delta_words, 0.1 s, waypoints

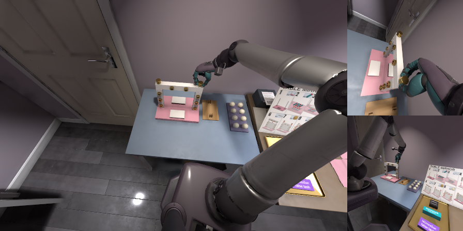R 144 482 505, 0 100 -1, -83 1 55, 19, tips 14 28 124, 24 61 126, 6 63 125, -10 40 64, -21 39 58. Base. Camera 746, 0 85 53, 100 0 0

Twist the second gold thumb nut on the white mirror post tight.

R down 1 near 1 cw 24 close 16t503517495i499492497m499492496r500500499l500500499 B500500500
